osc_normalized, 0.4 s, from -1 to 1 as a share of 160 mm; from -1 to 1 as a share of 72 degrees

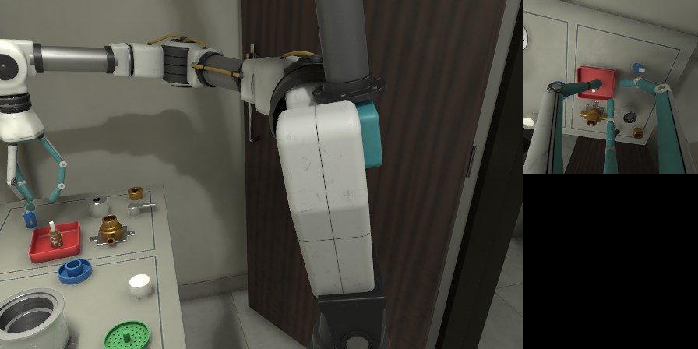R 662 -220 102, 2 0 -100, 7 -100 0, 41, tips 0 -26 199, 23 13 199, -24 13 200. Base. Camera 88 512 548, 10 -89 -44, -99 -12 0

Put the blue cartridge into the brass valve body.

[0.196, -0.144, -0.006, -0.005, -0.006, 0.218, 0.54, 0.000, 0.000, 0.000, 0.000, 0.000, 0.000, 0.000, 0.000, 0.000, 0.000, 0.000, 0.000]
